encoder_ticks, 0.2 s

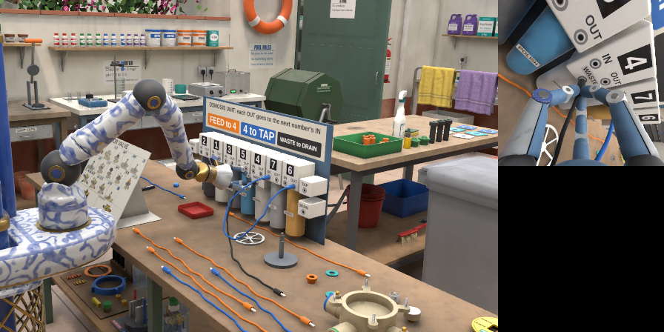R joints 33 44 31 117 5 -50 36, 695 -86 175, 94 -13 -31, 4 -88 48, 4, tips 0 -11 145, 6 4 144, -10 6 145. Torso joints 517. Base. Camera -480 -1533 741, 61 75 -26, 78 -62 4
2429,2552,2400,3382,2107,1484,2454,4,0,-11,145,6,4,144,-10,6,145,517,0,0,2048

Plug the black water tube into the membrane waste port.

2418,2566,2397,3347,2113,1500,2447,0,0,-7,144,4,2,143,-4,2,142,517,0,0,2048
